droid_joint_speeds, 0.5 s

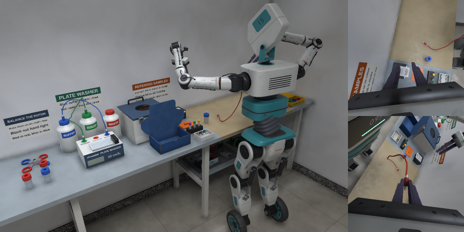R joints 145 58 -95 128 -51 68 -49, 326 -85 449, 32 52 -79, 72 40 56, 14. L joints 84 52 -42 74 89 -114 141, 528 359 358, 18 -32 -93, -88 -48 0, 40. Torso joints 393. Base. Camera -1161 1104 857, 85 -32 -41, -37 -93 -4

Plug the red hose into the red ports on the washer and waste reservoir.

[-0.33, 0.52, -0.15, 0.04, 0.10, 0.49, -0.61, 1.00, 0.00, 0.00, 0.00, 0.00, 0.00, 0.00, 0.00, 0.69, 0.001, 0.000, 0.000, 0.000]
